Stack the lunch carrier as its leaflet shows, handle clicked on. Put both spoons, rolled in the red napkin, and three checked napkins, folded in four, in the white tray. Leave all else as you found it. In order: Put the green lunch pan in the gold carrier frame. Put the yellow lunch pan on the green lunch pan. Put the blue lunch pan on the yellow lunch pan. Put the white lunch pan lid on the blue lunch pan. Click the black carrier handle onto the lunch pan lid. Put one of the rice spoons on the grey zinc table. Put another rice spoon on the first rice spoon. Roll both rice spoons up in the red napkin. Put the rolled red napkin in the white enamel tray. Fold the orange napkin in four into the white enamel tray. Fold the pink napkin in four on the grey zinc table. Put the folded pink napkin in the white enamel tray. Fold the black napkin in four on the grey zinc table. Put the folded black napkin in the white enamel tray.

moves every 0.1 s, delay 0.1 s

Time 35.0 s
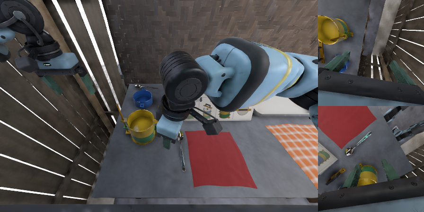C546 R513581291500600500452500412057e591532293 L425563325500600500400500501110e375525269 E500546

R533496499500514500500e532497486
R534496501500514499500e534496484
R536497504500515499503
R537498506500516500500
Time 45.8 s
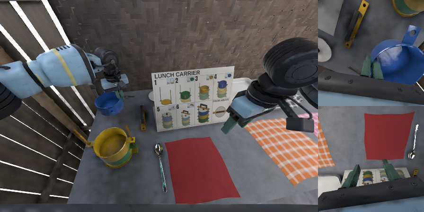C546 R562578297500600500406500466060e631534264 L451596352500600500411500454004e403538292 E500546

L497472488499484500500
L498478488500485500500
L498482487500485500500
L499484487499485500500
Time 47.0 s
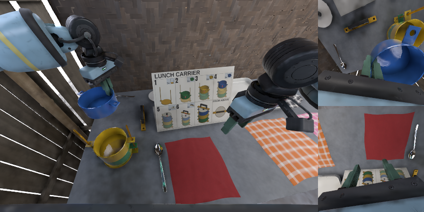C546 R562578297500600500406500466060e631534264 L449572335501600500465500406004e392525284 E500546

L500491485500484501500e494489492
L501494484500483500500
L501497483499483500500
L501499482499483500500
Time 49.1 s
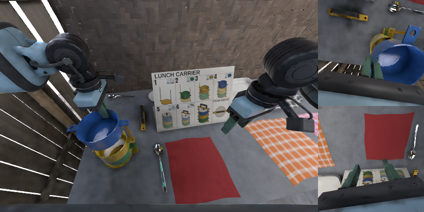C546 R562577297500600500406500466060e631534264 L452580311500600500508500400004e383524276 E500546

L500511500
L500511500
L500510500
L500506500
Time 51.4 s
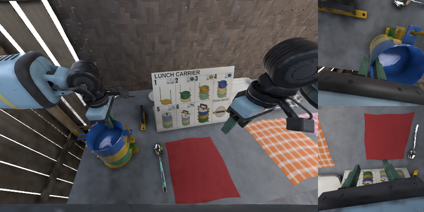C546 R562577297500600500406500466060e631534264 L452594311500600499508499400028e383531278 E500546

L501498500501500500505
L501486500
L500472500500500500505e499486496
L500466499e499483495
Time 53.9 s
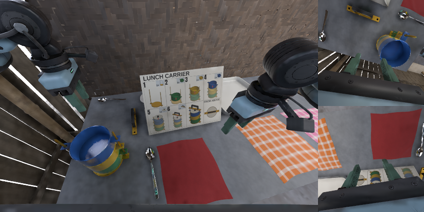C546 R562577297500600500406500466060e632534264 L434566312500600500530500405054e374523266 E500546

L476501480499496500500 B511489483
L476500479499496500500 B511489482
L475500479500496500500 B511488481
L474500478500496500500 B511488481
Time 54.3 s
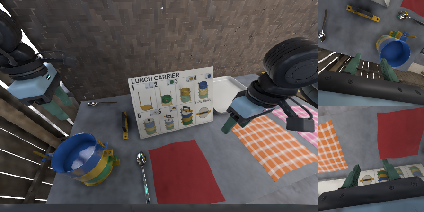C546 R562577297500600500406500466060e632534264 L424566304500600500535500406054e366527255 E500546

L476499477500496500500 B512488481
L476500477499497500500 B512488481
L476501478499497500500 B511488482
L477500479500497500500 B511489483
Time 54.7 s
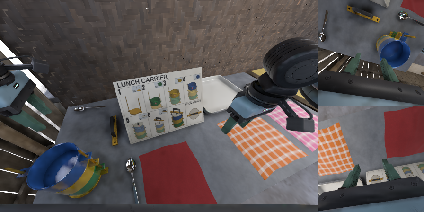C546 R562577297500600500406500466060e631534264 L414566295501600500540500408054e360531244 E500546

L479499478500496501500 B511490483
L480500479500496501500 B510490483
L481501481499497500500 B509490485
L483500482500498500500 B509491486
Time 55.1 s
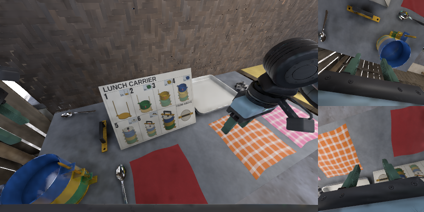C546 R562577297500600500406500466060e632534264 L404566285500600500545500411054e356538231 E500546

L485500483500498500500 B508492487
L487501486500497500500 B507493489
L488500487 B506494491
L491500489500499500500 B505495492
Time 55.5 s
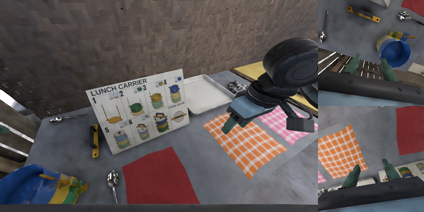C546 R562577297500600500406500466060e631534264 L398566278500600500548500413054e354542222 E500546

L493500492499499500500 B503496494
L496500495 B502497496
L497500497500499500500
hold
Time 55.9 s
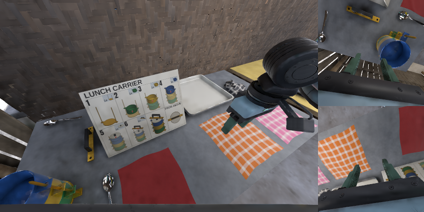C546 R562577297500600500406500466060e631534264 L395566275500600500549500413054e354544219 E500546

hold
hold
hold
hold
L495502518502497497503
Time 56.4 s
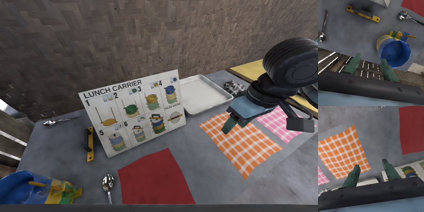C546 R562577297500600500406500466060e631534264 L395566275500600500550500413054e354544219 E500546

L491505535504494495504
L489506543504492494500
L489506544505492494500
L491508543505492494500
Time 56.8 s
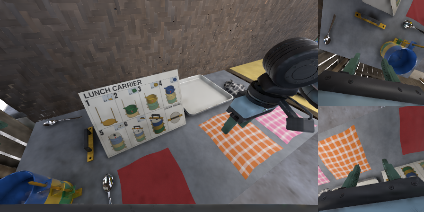C546 R562577297500600500406500466060e631534264 L392568289507600505557500418058e354541224 E500546

L494510542505493494500
L499514542506493493500
L503518541508493493500
L507521540509494493500
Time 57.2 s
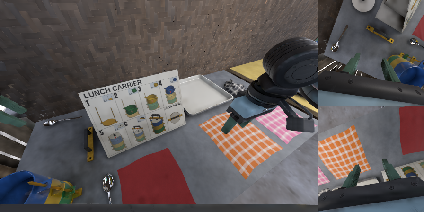C546 R562577297500600500406500466060e631534264 L390573307516598513566500425058e355540231 E500546

L509522539509494492500
L510523539508494492500
L511524539508494493500e503499517
L513524538508494493500e503499517
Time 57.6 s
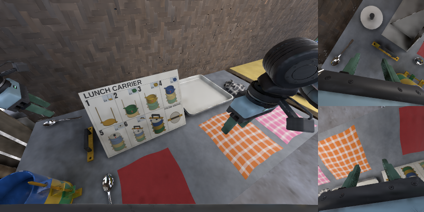C546 R562577297500600500406500466060e631534264 L394583324525593526572500431058e357541238 E500546

L514524536508494493500e505501517
L518525533507495494500e506502520
L522524531505497496500e509502525
L525525528504497497500
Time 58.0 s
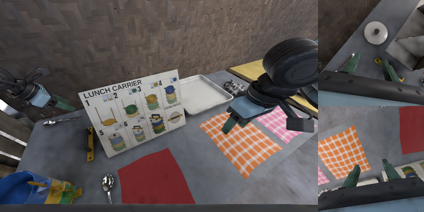C546 R562577297500600500406500466060e631534264 L401593338530588537577500436058e360541247 E500546

L527525527504497497500
L527525526504497497500
L527525525504497497500
L527526526504497498500
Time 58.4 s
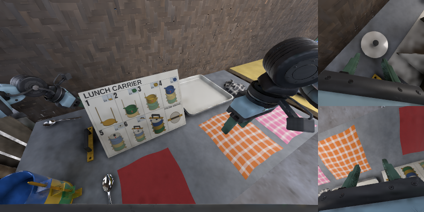C546 R562577297500600500406500466060e631534264 L412604350533584542580500439058e365544258 E500546

L526524524503497498500
L516515515502498498500
L506505505
hold
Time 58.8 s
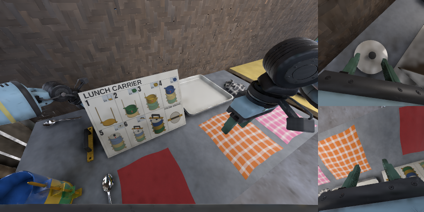C546 R562577297500600500406500466060e631534264 L420612357533582546581500442058e369546265 E500546

hold
L508514507500500500491
L515526512500500500488
L512526509
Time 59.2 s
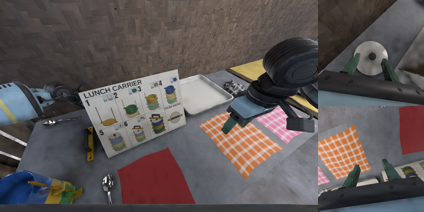C546 R562577297500600500406500466060e631534264 L423616360534582546581500442047e373549269 E500546

L504517504e506503507
L501513500
L500511500
L500507500
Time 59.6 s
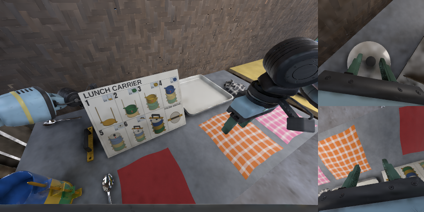C546 R562577297500600500406500466060e631534264 L425623361533582547582500442046e374551271 E500546

L500503501500500500497
L501500500
L501500500500500500460
L500500500500500500460
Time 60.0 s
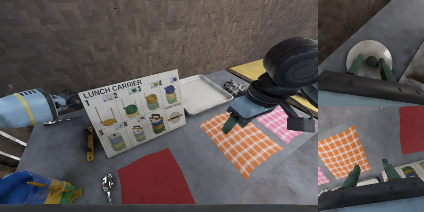C546 R562577297500600500406500466060e631534264 L425624361533582547582500442036e375551271 E500546

L500500500500500500471
hold
hold
hold
L497488498
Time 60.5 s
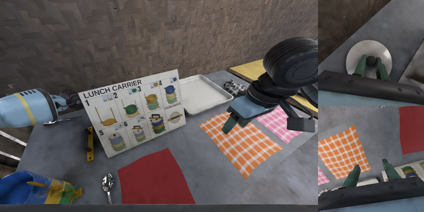C546 R562577297500600500406500466060e631534264 L425624361533582547582500442025e375551271 E500546

L493476496
L488471493
L485473489
L482474485
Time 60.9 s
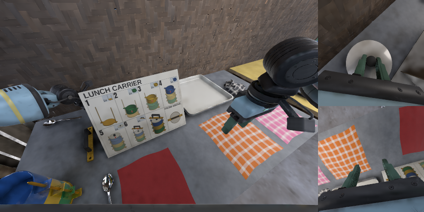C546 R562577297500600500406500466060e631534264 L420614358533582547582500442025e370547266 E500546

L480474483
L480475481
L480476479
L479477477
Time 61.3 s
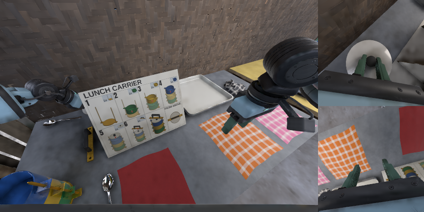C546 R562577297500600500406500466060e631534264 L412603350533582547582500442025e363544255 E500546

L479477476
L479477476
L480477476
L481476475
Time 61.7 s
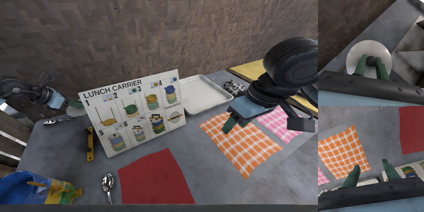C546 R562577297500600500406500466060e631534264 L403593340533582547582500442025e358543242 E500546

L481476474500501500500
L483474473500503500500
L485473471500506500500
L487472469500508500500
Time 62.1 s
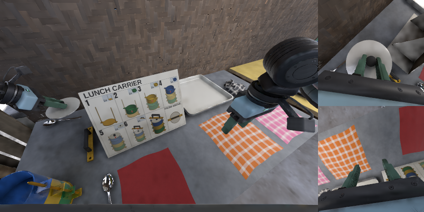C546 R562577297500600500406500466060e631534264 L395582328535582546579500439025e355543229 E500546

L488472468500508500500
L488471467500508500500
L489473469499508500500
L494483481499505500500
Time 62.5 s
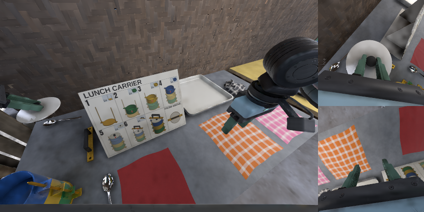C546 R562577297500600500406500466060e631534264 L390570314540582541571500430025e354544218 E500546

L498494494
hold
hold
L501500501
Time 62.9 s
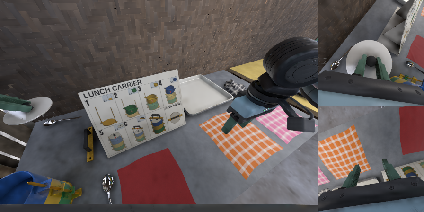C546 R562577297500600500406500466060e631534264 L390568313541582540570500429025e354544217 E500546

L502500503 B499501501
L505500506500501500500 B498502504
L508500509500502500500 B496503507
L511500513500502500500 B494504509
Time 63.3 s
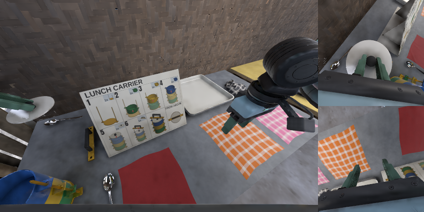C546 R562577297500600500406500466060e631534264 L392568315541582540569500428025e354543220 E500546

L515499516500502500500 B492505512
L518499519501503500500 B491505514
L520499522501503500500 B490506516
L523500524500504500500e506492529 B489507518
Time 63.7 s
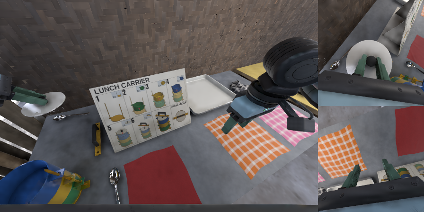C546 R562577297500600500406500466060e631534264 L399568323543582538566500425025e355541230 E500546

L525500525500504500500e508491532 B488508520
L527500526500504500500e508491533 B487508521
Re500500501 L529500527500504500500e511488533 B487509521
L531498527501504500500 B487509522
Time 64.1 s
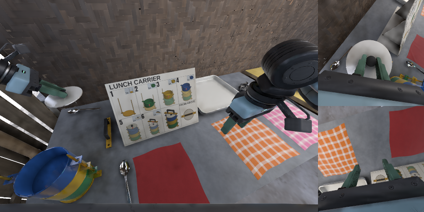C546 R562578298500600500406500466060e631535264 L411570335545582535561500421025e359538245 E500546

L531499527501504500500 B486509522
L530500526500504500500 B486509522
L530499525500504500500 B487508521
Re500500501 L529499523500504500500e518493529 B488508521
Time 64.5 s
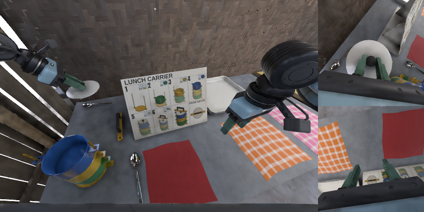C546 R562578298500600500406500466060e631535265 L424570346547582532556500417025e366536259 E500546

L528500521501504500500e518494526 B488508519
L525499519501504500500e517496523 B489507517
L523499516500503500500e517498522 B490506515
L521499514500502500500e515497517 B492505514
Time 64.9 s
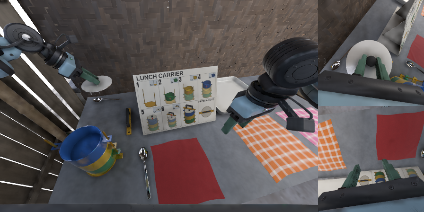C546 R562577297500600500406500466060e631534264 L435568354549582530552500414025e374533269 E500546

L517500512500502500500e513498515 B494504512
L512499510e510498510 B495504509
L509500506500501500500 B496503506
L505500503
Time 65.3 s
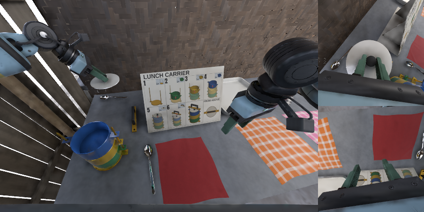C546 R562577297500600500406500466060e631534264 L441568358550582528550500413025e378532274 E500546

hold
hold
hold
hold
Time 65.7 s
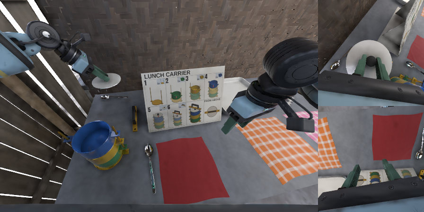C546 R562577297500600500406500466060e631534264 L441568358549582528550500413025e379532274 E500546

hold
hold
hold
L501499490500507500500
L502499480500514500500
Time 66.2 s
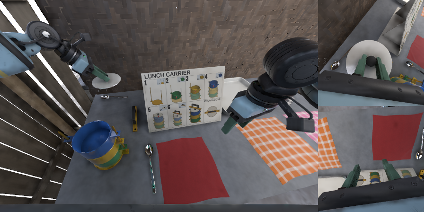C546 R562577297500600500406500466060e631534264 L441568358550582528549500413025e378532274 E500546

L502499475500517500500
L502499475500517500500
L501499476500517500500
L502499476500517500500
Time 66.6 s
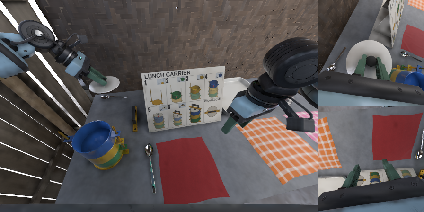C546 R562577297500600500406500466060e631534264 L442568348555582515526500403025e376534271 E500546

L501499475500517500500
L501499475500517500500
L501499475499517500500
L501499476499516500500
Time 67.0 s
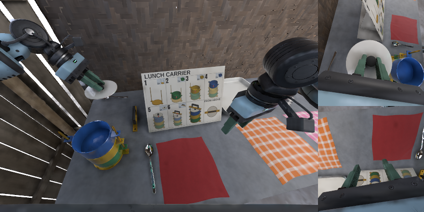C546 R562577297500600500406500466060e631534264 L442568337557582501501500400025e374535270 E500546

L501499476500516500500e498498498
L501499475500517500500e498497497
L501499475500517500500
L501500476500517500500
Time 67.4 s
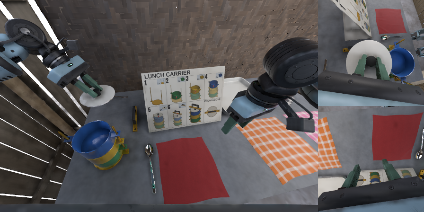C546 R562577297500600500406500466060e631534264 L442567328556582489480500402025e373535269 E500546

L501500477500517500500
L501499477500516500500
L500500477500516500500
L500500477499517500500
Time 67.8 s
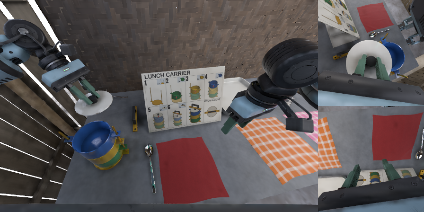C546 R562578297500600500406500466060e631534264 L443567316551582474454501411025e372536268 E500546

L501501477499516500500
L501501477500516500500
L501500477500516500500
L500500478500516500500e501497501
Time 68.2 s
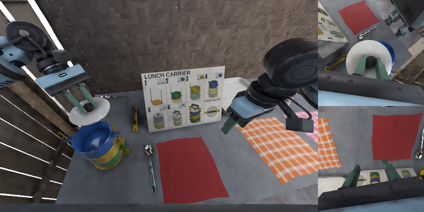C546 R562578297500600500406500466060e631534264 L443568308544582463436500423025e372537268 E500546

L500502478500517500500e502497502
L500504479500515500500
L501508481500510500500
L502512485
